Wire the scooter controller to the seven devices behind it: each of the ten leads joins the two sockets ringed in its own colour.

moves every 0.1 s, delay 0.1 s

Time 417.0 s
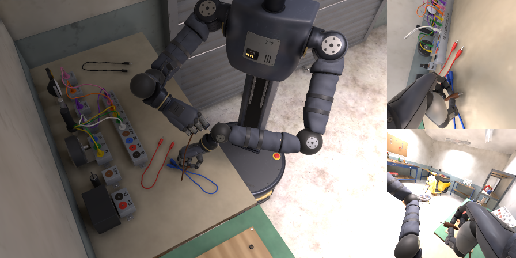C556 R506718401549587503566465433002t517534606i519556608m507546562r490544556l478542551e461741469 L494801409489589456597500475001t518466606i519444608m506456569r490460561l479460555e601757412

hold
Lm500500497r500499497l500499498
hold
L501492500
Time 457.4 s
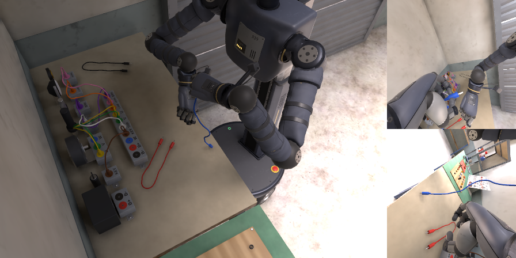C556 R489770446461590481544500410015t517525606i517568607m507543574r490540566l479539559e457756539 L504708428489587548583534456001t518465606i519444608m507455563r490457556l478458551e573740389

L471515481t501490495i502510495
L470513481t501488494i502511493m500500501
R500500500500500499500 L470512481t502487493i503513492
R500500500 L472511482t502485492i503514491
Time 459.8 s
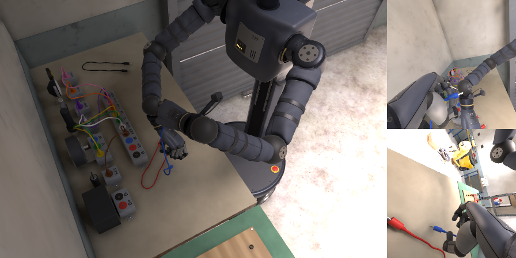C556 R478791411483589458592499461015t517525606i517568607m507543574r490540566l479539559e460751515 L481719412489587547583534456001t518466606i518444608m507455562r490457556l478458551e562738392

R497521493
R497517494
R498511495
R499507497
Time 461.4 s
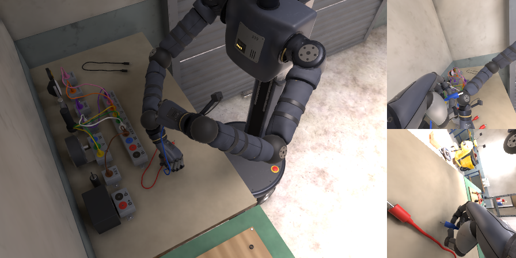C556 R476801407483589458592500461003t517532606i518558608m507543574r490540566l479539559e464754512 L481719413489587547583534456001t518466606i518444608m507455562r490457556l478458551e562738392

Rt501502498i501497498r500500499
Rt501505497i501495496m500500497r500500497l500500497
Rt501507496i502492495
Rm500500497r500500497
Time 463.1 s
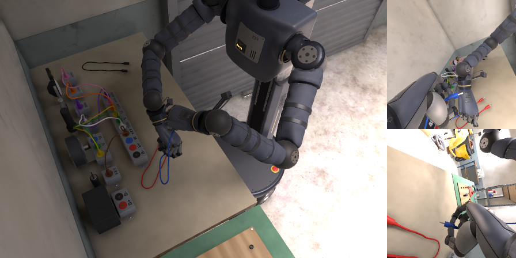C556 R474778411472585457584500445001t518534606i520556608m507544563r490542556l478542551e456748520 L488730411481596520586526456001t518466606i518444608m507455562r490457556l478458551e574743390

R486459537494523506500 L509516499474494505500t502488494i503512493
R484466544494524506500 L509515500474494504500t501489494i502511493
R482472548495523506500 L510515501474495504500t501493497i502507496m500500499
R480477550496522507500 L510517501473497505500t501492496i502508495
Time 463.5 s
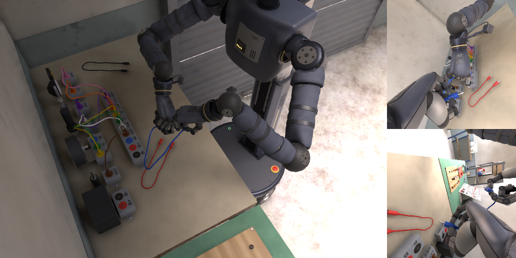C556 R466757430447577464556500417001t518534606i520556608m507545563r490543556l478542551e450745539 L492738409474593473589513456001t518465606i521444608m507455563r490457556l478458551e584745388

R482481547498519506500 L509517500475497504500t501490495i499510494
R485484541499515505500 L509517498478498503500t501488493i500511493
R487488531500510503500 L508514498483499503500t502487493i501512493m500500501
R491493521500506502500 L506511499488499502500t502491495i502509495
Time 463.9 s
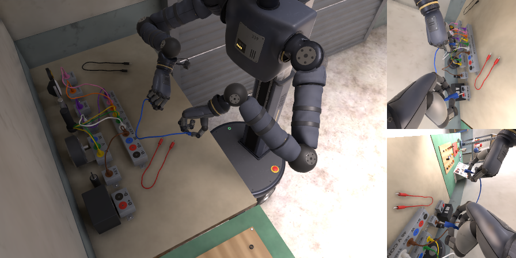C556 R458749449434571475535499406001t518534606i520556608m507545563r490543556l478542551e449743549 L495744408470577444590503457001t517465606i519444608m507455562r490457556l478458551e589747389

R495496512500504501500 L503507500493499501500t501493497i500507497
hold
R499500501
L500500499
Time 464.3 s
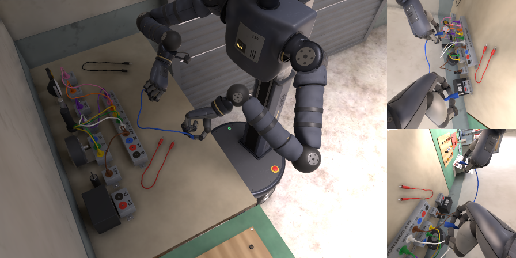C556 R455747455431570479529500404001t518534606i520556608m507545563r490543556l478542551e448741554 L497747407470569435591500458001t517466606i518444608m507455563r490457556l478458551e592748390

hold
hold
B500500502
B500500511
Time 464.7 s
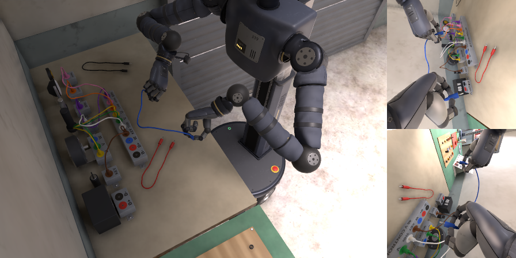C556 R455747455431570479529500404001t518534606i520556608m507545563r490543556l478542551e448741554 L497747407470570435591500458001t517466606i518444608m507455563r490457556l478458551e592748390

B500500527
R501500498 L502500499 B500500544
B500500556
R502499498 B500500563
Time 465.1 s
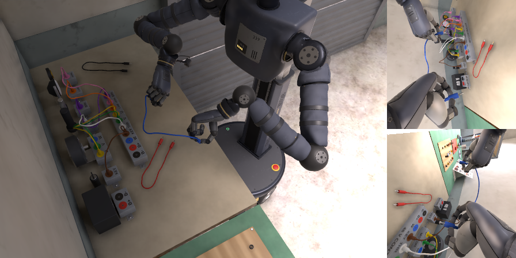C556 R462747444434570472538500408001t518534606i520556608m507545563r490543556l478542551e445741538 L508747400476570432594500467001t517466606i518444608m507455563r490457556l478458551e607748393

B500500564
B500500559
R500500501 B500500548
B500500533
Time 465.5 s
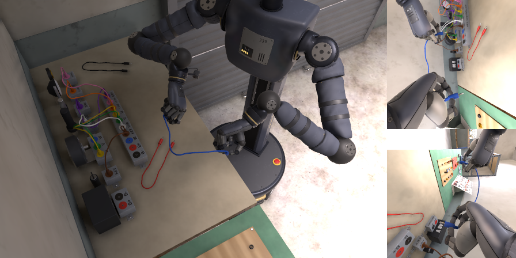C556 R477747424440570461555500416001t518534606i520556608m507545563r490543556l478542551e443741514 L531747390489570429599500485001t517466606i518444608m507455563r490457556l478458551e629748401

R499500501 B500500516
R498500502 L498500501
hold
hold
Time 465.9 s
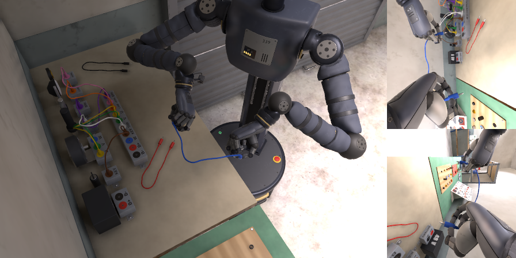C556 R481747420442570458558500419001t518534606i520556608m507545563r490543556l478542551e442741511 L536747388493570429599500489001t517466606i518444608m507455563r490457556l478458551e632748403

hold
hold
R501501500 L501501500
R500506500e500507500 L500506500e500507500
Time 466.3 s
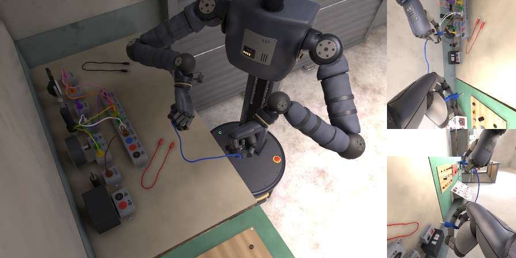C556 R481747420442570458558500419001t518534606i520556608m507545563r490543556l478542551e442741511 L536747388493570429599500489001t517466606i518444608m507455563r490457556l478458551e631748403

R500514500e500515500 L499515501e499515500
R499521500e500520501 L500521500e500520500
R500523500e500521501 L500522499e501521501
R500520500e500520500 L500520500e500520500
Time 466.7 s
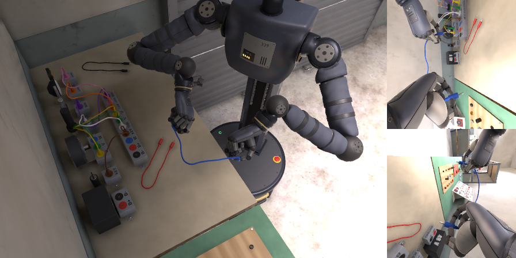C556 R481754420442570458558500419001t518534606i520556608m507545563r490543556l478542551e443750512 L536754388493570429599500489001t517466606i518444608m507455563r490457556l478458551e632756403

R500514500e500517498 L500515501e498517498
R500506501t502506497i501491494 Le499509499
hold
hold
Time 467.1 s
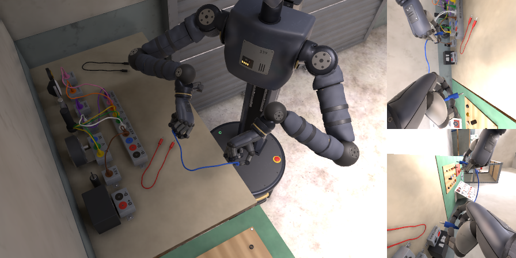C556 R481759420442570458558500419001t518534606i520556608m507545563r490543556l478542551e442754511 L536759388493570429599500489001t517466606i518444608m507455563r490457556l478458551e631761403

hold
hold
hold
Re508515497
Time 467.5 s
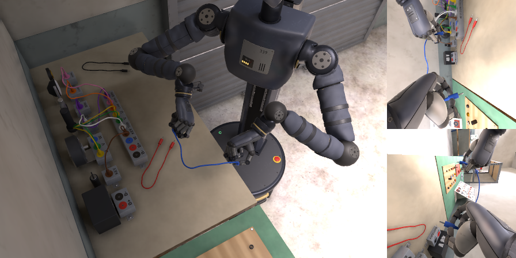C556 R481759420442570458558500419001t519534606i519556608m507545563r490543556l478542551e442754511 L536759388492570429599500489001t517466606i518444608m507455563r490457556l478458551e631761403

Re517529495
Re522533494
R501500499e524532494
Re527531492
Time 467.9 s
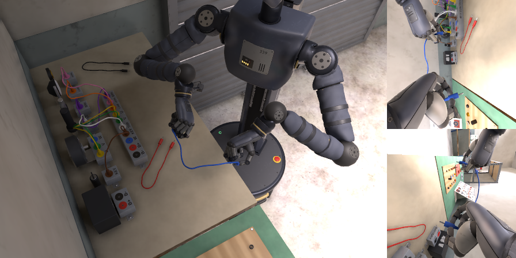C556 R481759420442570458558500419001t519534606i519556608m507545563r490543556l478542551e451767509 L536759388493570429599500489001t517466606i518444608m507455563r490457556l478458551e631761403

R500500500e530531492
Re527526492
hold
hold
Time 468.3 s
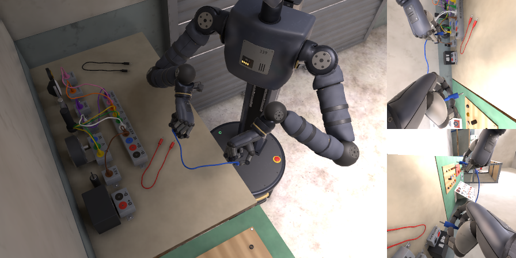C556 R481759420442570458558500419001t519534606i519556608m507545563r490543556l478542551e461777507 L536759388493570429599500489001t517466606i518444608m507455563r490457556l478458551e631761403

hold
L500500500
hold
R499500502 L498500501
R496499506 L492499504
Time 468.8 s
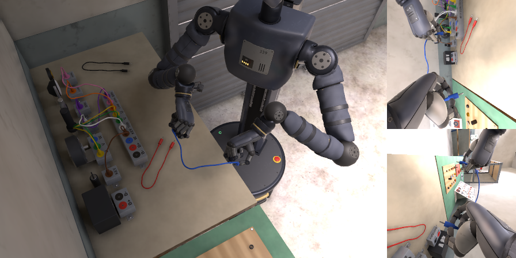C556 R481759420442570458558500419001t519534606i519556608m507545563r490543556l478542551e461777506 L536759388492570429599500489001t517466606i518444608m507455563r490457556l478458551e631761403

R491499512 L482499508499501500500
R485499518500499500500e493499523 L471498513498504501500
R479499524500497500500e490497535 L460498519498509501500
R474499529499494501500e486493548 L452497523496513502500
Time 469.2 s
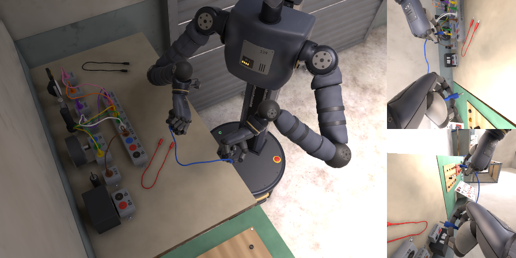C556 R477759425442570458559500419001t519534606i519556608m507545563r490543556l478542551e459777512 L528759392490569428599500487001t517466606i518444608m507455563r490457556l478458551e623762402

R472499533499492501500e485489558 L448497525495515503500t502492496i501507496
R471499534499492501500e489484563 L447496525495517504500t502490495i502509495
R471499534499491502500e496482564 L447497525494519504500t502489494i502510494
R472498534498490503500e504484561 L448497525494521505500t502487493i502512493
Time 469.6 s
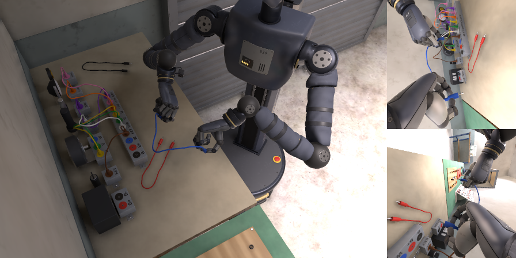C556 R465758439446568451567500426001t519534606i519556608m507545563r490543556l478542551e453772537 L505758402472563428594502465001t518466606i519444608m507455563r490457556l478458551e605763402

R472498533497490503500e513490554 L449497524495521506500t502486492i503513492
R471498533496490503500e521499544 L448497523496521506500t502484491i501515490
R470499534495490504500e526507533 L448498524496522507500i500514490
R470501534495490504500t500506498e527513523 L448497524496522507500
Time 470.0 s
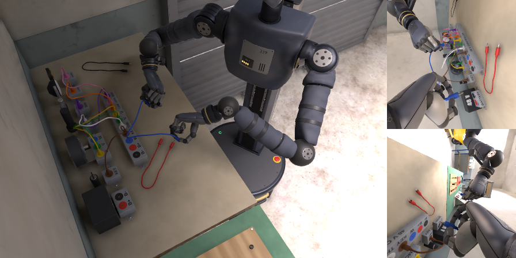C556 R453757453452563439578500438001t519534606i519556608m507545563r490543556l478542551e458768561 L480756413446555436578504438001t517465606i519444608m507455563r490457556l478458551e592761403

R471504534495490504500 L448498523497521507500
R471508534494490505500 L447500523498520507500
R473514531493490504500 L450505523499519507500
R477519527493491503500 L455512520499517507500
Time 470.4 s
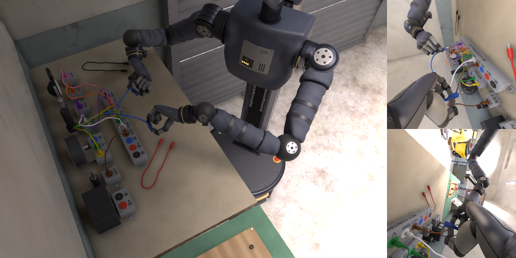C556 R438759470459552425588500452002t518534606i519556607m507545563r490543556l478542551e472775570 L453755426421544457551507414001t518465606i519444608m507455563r490457556l478458551e574751406

R481523523494492503500 L460519516499514506500
R485527518494493504500 L467529512500511505500
R488530514494493503500 L474537510500510504500e478519529
R490529511495494502500 L482536508500506503500e483518526
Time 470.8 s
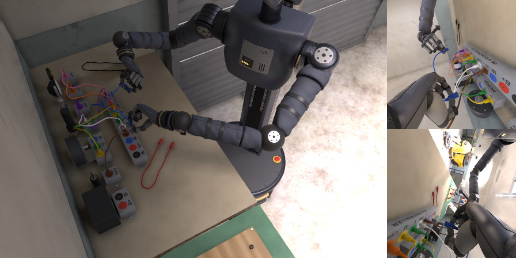C556 R431768478466543416593500462002t518534606i519556607m507545563r490543556l478542551e478779569 L437764433412538472534509406001t518465606i519444608m507455563r490457556l478458551e564750412

R492524509496496502500 L487528505500502502500t503485492i503513492e488511520
R495517507497498501500 L493520504t502490495i502509495m500500499e492506513
R497511505498498501500 L497512503t501493497i501506497e495503507
R499505502 L498506501r500499500
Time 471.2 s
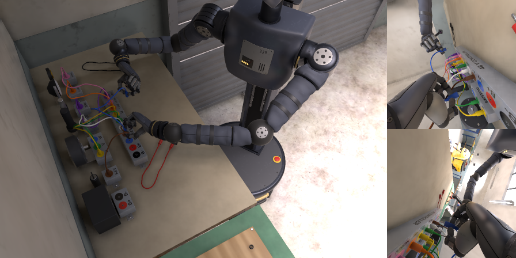C556 R427779483471536411595499469002t518534606i519556607m507545563r490543556l478542551e481782567 L430777437409536477528510404001t518465606i519444608m507455562r490457556l478458551e558756422

R500502500501500500500 Li501506496
hold
hold
Rt500507496i501492495
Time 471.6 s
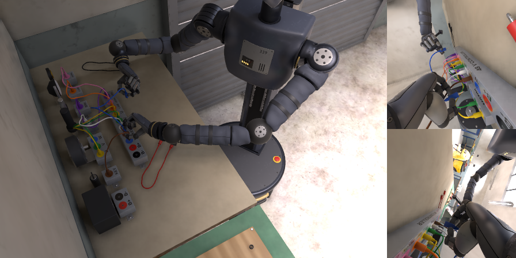C556 R427780483472536411595500470002t518534606i519556607m507545563r490543556l478542551e481782567 L430778437409536477528510405001t518465606i518444608m507455562r490457556l478458551e558756422

hold
L501499499
R500499499
hold
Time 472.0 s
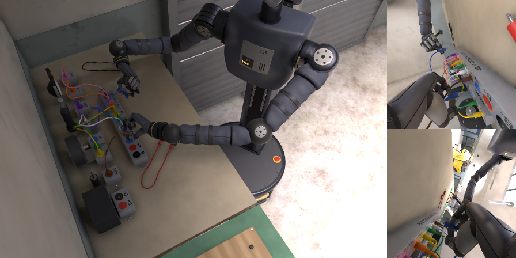C556 R427780483472536411595500470002t518534606i519556607m507545563r490543556l478542551e481782567 L430778436409536477528510405001t518465606i518443608m507455562r490457556l478458551e558756422

hold
hold
R506497503
R511494506
